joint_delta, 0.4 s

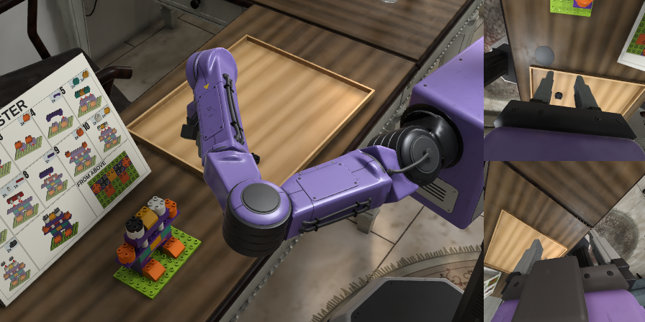R joints 135 30 46 60 91 118 -172, 594 -303 302, 0 0 -100, -52 -85 0, 94. L joints 134 82 52 120 -45 -114 -8, 415 362 129, -1 1 -100, 99 15 0, 41. Torso joints 641. Camera -311 977 1069, 51 -49 -71, -69 -73 0

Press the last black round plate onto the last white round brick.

R500499500499500501499500 L396298500513416735534500
